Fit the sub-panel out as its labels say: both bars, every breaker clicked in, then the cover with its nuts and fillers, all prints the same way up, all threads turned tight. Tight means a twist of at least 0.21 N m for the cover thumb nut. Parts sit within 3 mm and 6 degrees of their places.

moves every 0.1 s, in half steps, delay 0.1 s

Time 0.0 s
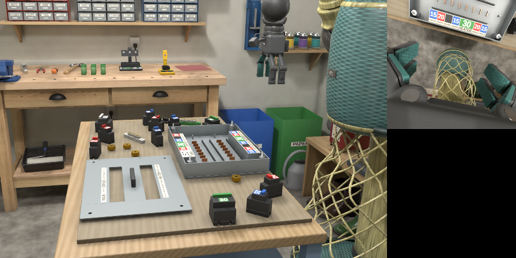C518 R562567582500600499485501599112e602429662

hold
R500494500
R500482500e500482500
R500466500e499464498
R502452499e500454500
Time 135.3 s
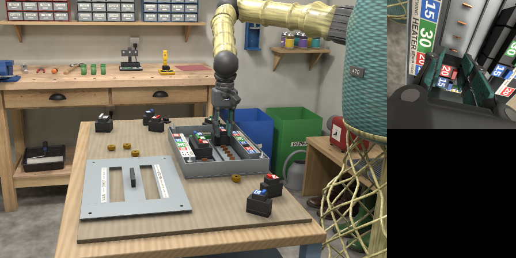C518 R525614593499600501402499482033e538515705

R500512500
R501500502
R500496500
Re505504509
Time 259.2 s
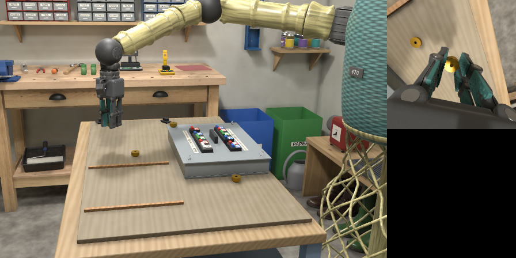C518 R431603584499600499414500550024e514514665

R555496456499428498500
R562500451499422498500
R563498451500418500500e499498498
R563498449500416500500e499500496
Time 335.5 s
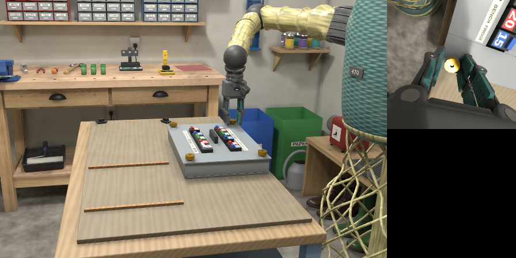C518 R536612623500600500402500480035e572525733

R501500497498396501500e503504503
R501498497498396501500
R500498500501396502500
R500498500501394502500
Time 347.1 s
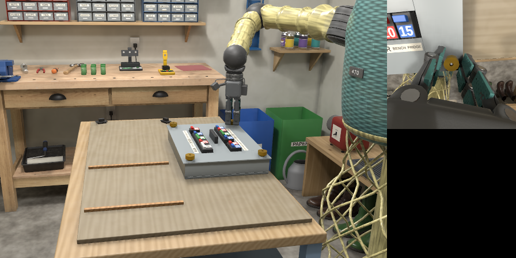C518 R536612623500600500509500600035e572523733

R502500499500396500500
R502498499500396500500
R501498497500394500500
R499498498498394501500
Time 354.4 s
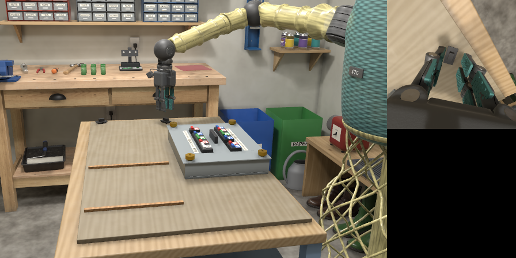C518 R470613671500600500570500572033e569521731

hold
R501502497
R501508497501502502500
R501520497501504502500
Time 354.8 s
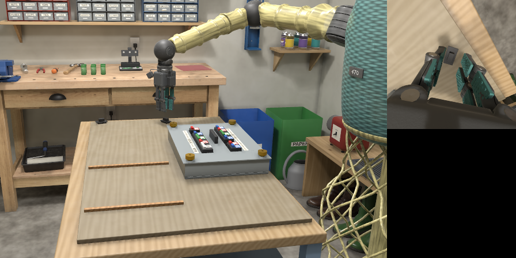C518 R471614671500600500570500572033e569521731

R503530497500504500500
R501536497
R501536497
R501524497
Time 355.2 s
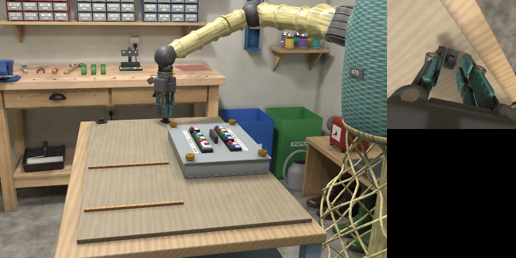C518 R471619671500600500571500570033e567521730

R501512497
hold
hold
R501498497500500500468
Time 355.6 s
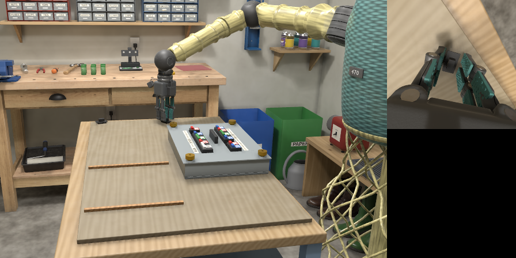C518 R471623671500600500571500570033e566521729

hold
hold
hold
R500498500
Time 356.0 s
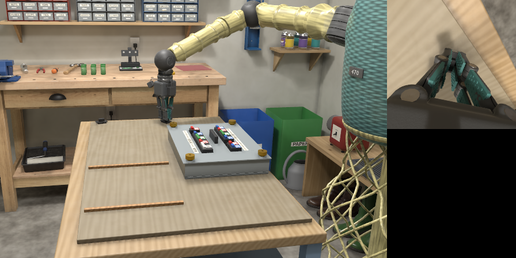C518 R471623671500600500571500570011e566521729

R500494500
R502486499
R501470497
R501454497
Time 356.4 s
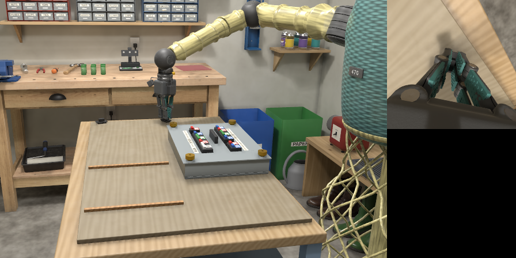C518 R471621671500600500571500570011e566521729

R501446497
R500448500e513502508
R500464500502500499500
R500482500
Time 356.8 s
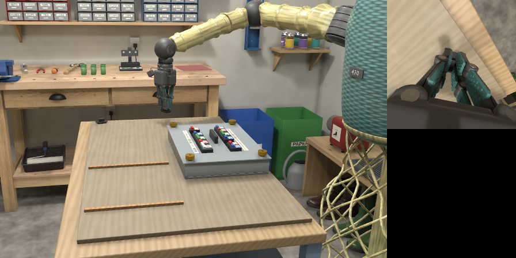C518 R471611671500600500571500570011e569521731

R499492498
hold
hold
hold
R501492497
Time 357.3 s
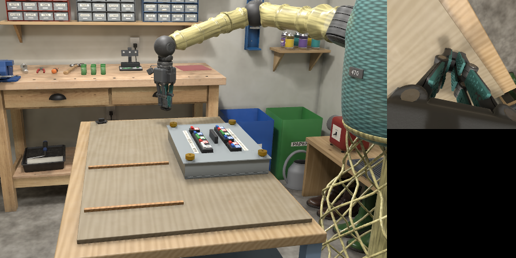C518 R471609671500600501571500570011e569521731

R501482497
R503466490500498500500
R508456480500494500500
R515460459500486500500
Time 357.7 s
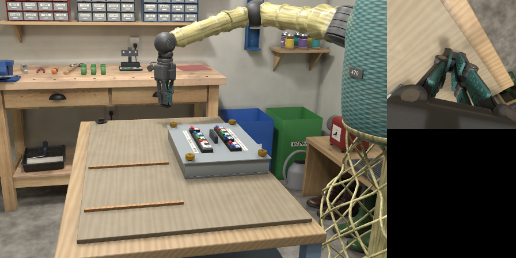C518 R471605670500600500570500571011e570520732

R525474437500478500500
R533488412500470500500
R538494396500464500500
R543498386500460500500e462486475
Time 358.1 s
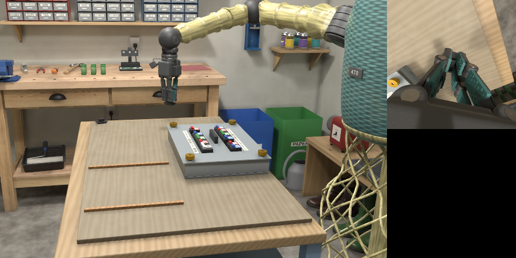C518 R477600655499600501556500583011e568518730

R546498383500460500500e455488469
R546500383499458498500
R545500385497458499500
R543500386497460499500
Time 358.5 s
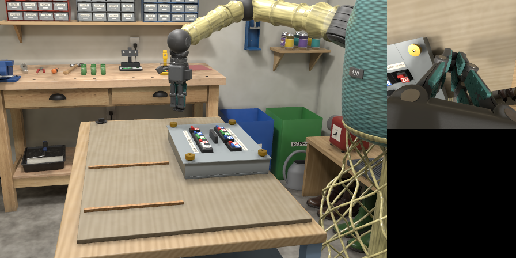C518 R486600630499600501528499596011e558514723

R543500386497460499500e439480445
R544500388500460500500e441480444
R542500393500462500500e441480440
R535500412500468500500e450482445
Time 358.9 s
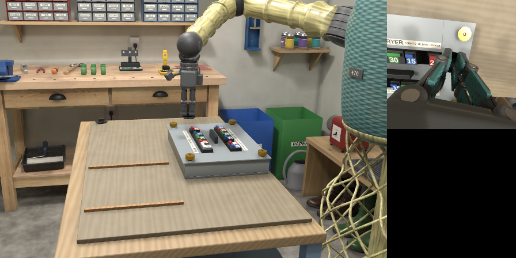C518 R495600606499600501498499600011e545509712

R527506431497476499500e462486458
R517522456497486499500e473500469
R509534478498492501500
R504530492500496500500
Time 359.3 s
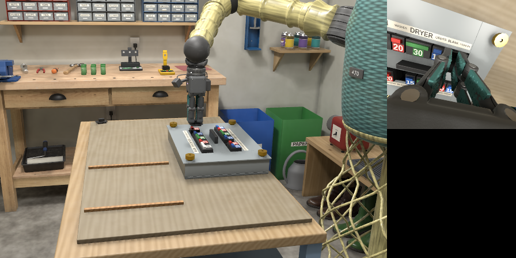C518 R500603593499600500483499599011e536506701

R501520497
hold
R500502500
R500500500
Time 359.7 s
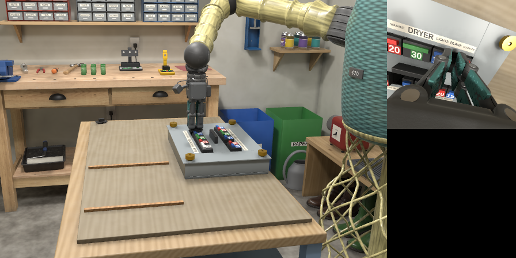C518 R501607592499600500482499598011e534508699

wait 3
R500500500
R500506500
R502512499
R502512499
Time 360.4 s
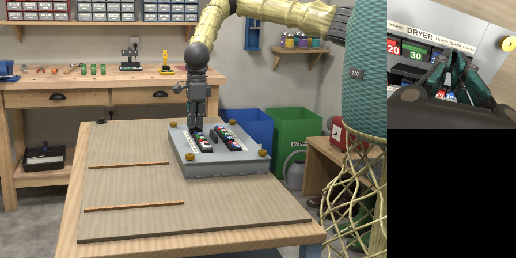C518 R500607592499600500482499598011e534508699

R500510500
R499510498
R501508497
hold
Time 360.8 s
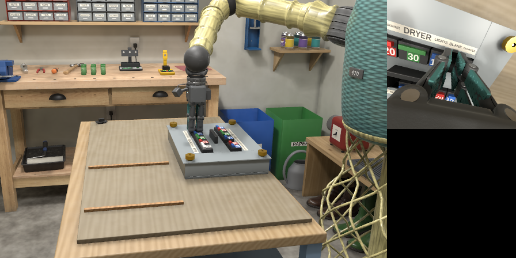C518 R500610592499600500482499598011e534508699

hold
hold
R500502500500500500510
R500502500500500500503
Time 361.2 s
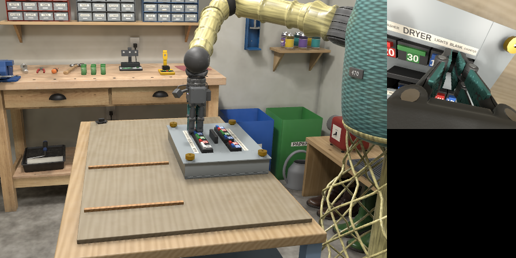C518 R501611592499600500482499598012e534509699

R500498500
R500496500
R500490500
R500488500
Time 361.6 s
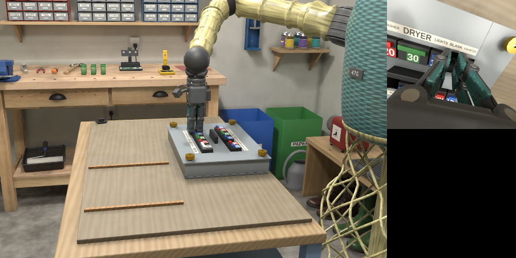C518 R500610592499600500482500598014e534508699

R502490499500500500493
R506494500
R506498500
hold
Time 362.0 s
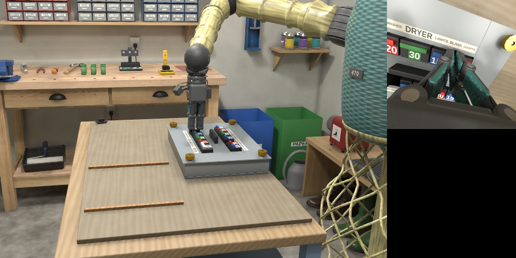C518 R501609593499600500482500598005e534508699

R502502499e501508502
R502508499
R500514500
R499516498
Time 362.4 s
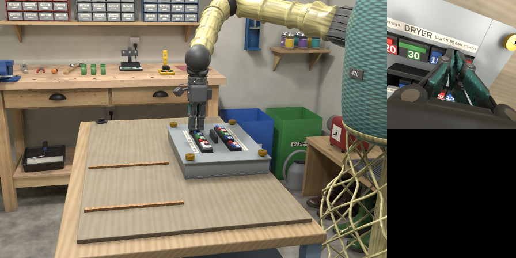C518 R501609593499600500482500598004e535509700

R499522498500500500497
R500528500
R500528500
R500528500
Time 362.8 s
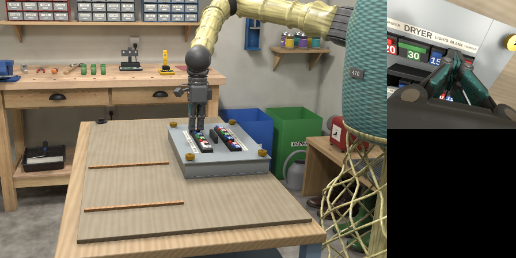C518 R501610593499600500482500598000e534509699

hold
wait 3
R500522500
R500512500500500500526
R498490501
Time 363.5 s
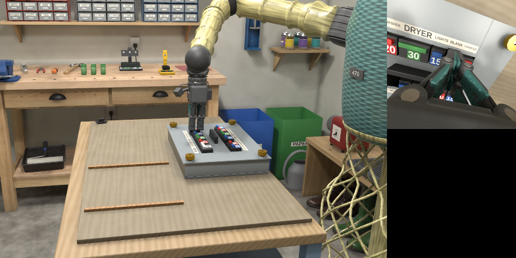C518 R501610593499600500482500598000e534509699

R495470504e508494510
R483470512
R466478524500498500500
R443488538500494500500
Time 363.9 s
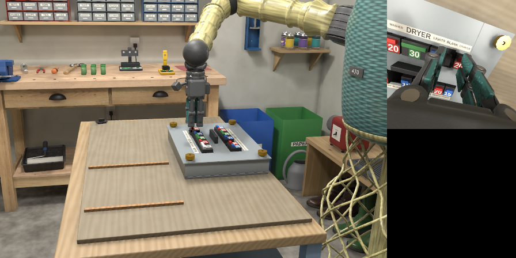C518 R499604595499600500481500598032e536508701

R425494553500492500500e517506519
R408500565500492500500e515514518
R400502572500490500500e512512515
R399500575501490502500e507504508
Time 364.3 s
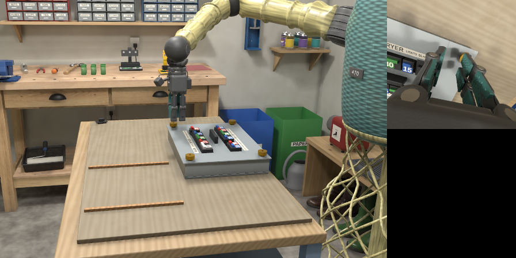C518 R481603607500600499476500597032e539509705

R398500573501490502500e501506502
R396498574501490502500e494504494
R396500574503490501500e490506491
R394500574503490501500e483506482
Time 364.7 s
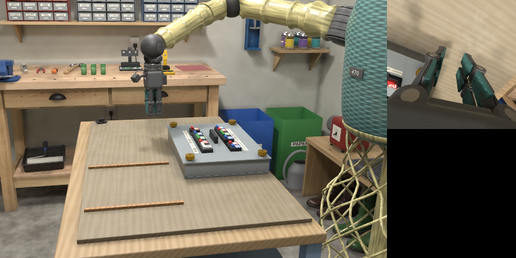C518 R459604623500600499468501595032e540510706

R396500574501490502500e480508479
R396498574501490502500e476508474
R396498574501490502500e473514469
R394498572501490502500
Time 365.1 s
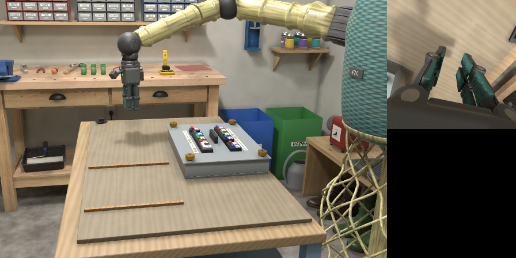C518 R440604638501600499462501593032e536512702

R396500572501492502500
R399498570503492503500
R406498566503490503500e457526441
R421502553
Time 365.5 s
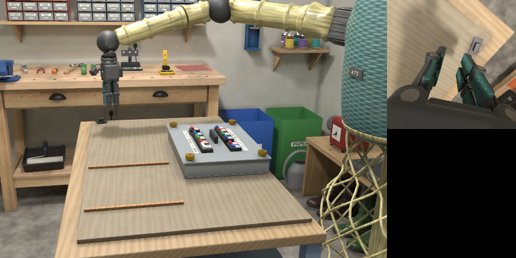C518 R415604656501600499455501589032e527515691

R440514540501494502500
R464530523
R480542511
R492536503
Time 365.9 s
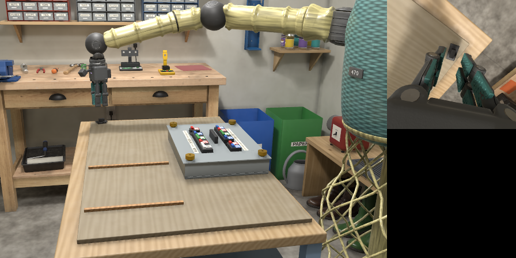C518 R404608664501600498452502588032e520522680

R499524498
R501510497
hold
hold
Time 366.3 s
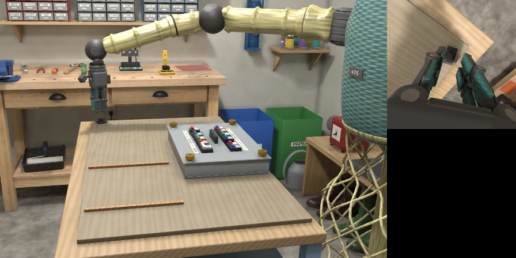C518 R403613664500600499452501588032e519525678

R501498497
hold
R501498497
hold
R501496497
hold
R501498497
hold
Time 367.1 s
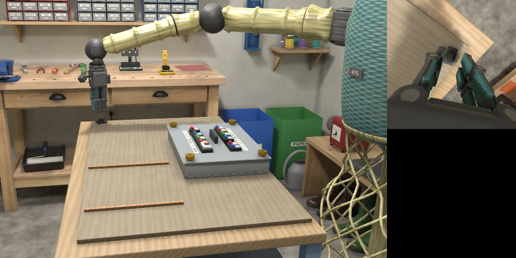C518 R403613664500600499452501588032e519524678

R501500497
R504504499
R504512499502502499500
R504524499503504501500
R503534497503504501500e498520501
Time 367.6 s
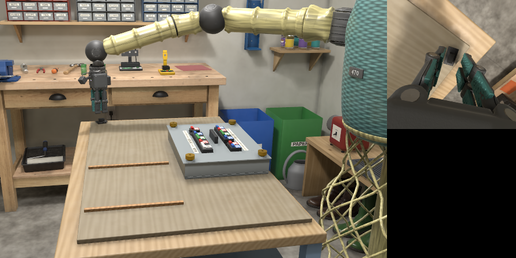C518 R404615664500600500453500588032e519525678

R504538499
R502530499
R500516500
R501506497
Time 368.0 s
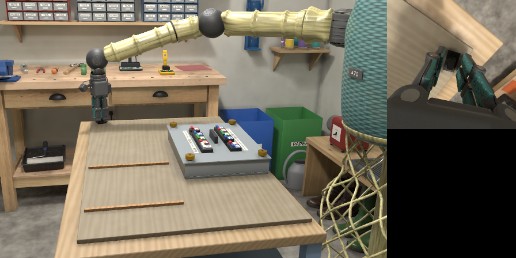C518 R404622664500600501454499589032e518529677

hold
R502498499
R502498499500500500468
hold
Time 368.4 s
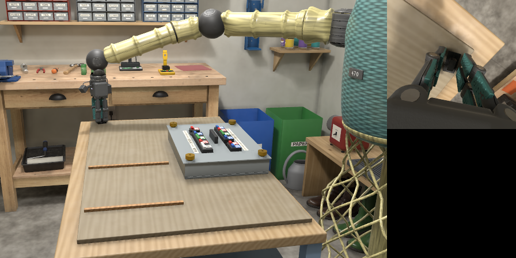C518 R404623664500600501454499589032e518529677

hold
hold
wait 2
R500496500
R502490499
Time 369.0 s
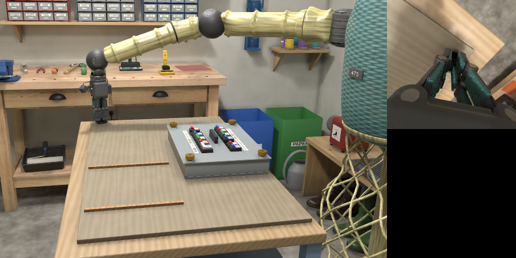C518 R404623664500600501454499589011e518529677

R501478497
R502460499
R502448499
R502444499
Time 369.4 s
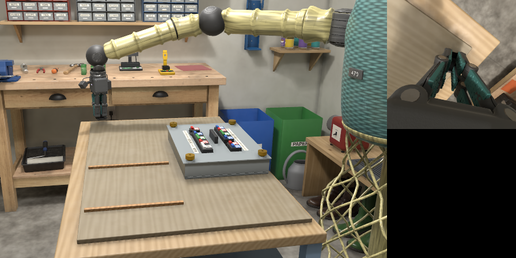C518 R404617664500600501454499589011e519527678

R501456497
R499472498
R499488498
hold
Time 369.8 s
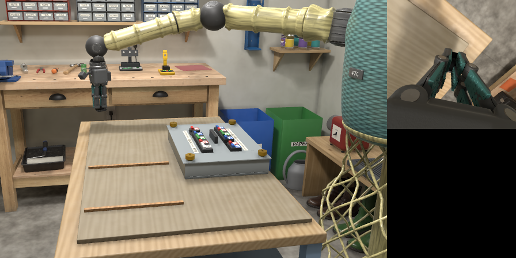C518 R404609664500600501454499589011e520522679

hold
hold
R501490497e502504506
R503480497
R511466494
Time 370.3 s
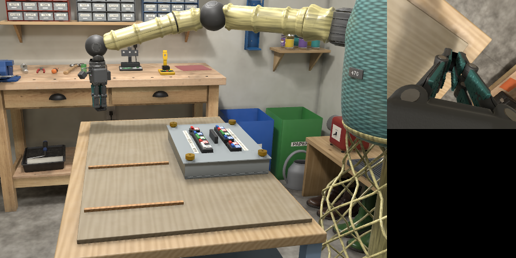C518 R404609664500600501454499589011e520522679

R521456487500502500500
R539460472
R558474455499504498500
R579488439499506498500e540476554
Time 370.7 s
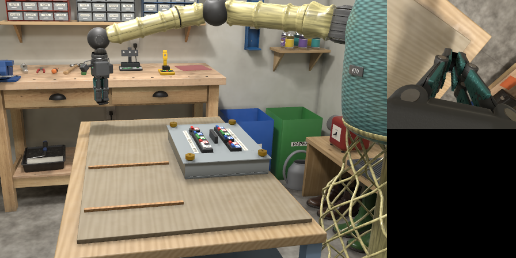C518 R408601661499600501455499589011e523516685

R592496428497506499500e543484557
R601500423497506499500e541482552
R604498422499506498500e536480543
R606498419499506498500e529488535
